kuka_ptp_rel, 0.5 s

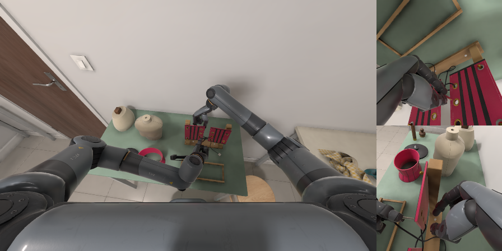R joints 38 28 -39 83 74 -86 -17, 514 -70 976, -49 -9 -87, 34 89 -29, 4, tips 16 32 123, 25 61 125, 6 44 75, -13 40 67. L joints 44 31 -102 110 -16 -67 -58, 429 -67 973, 97 -22 -12, 18 30 94, 0, tips 16 -38 124, 24 -52 125, 6 -44 71, -13 -40 63. Torso joints 832. Head 0 56. Camera 122 0 1575, 56 0 -83, 0 -100 0

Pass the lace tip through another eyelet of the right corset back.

R: PTP_REL {A1 -1.68, A2 0.81, A3 -0.04, A4 3.07, A5 -0.48, A6 0.02, A7 1.35}
R: GRIP(4.4)
L: PTP_REL {A1 1.27, A2 -0.25, A3 1.61, A4 -2.52, A5 2.19, A6 2.37, A7 -0.44}
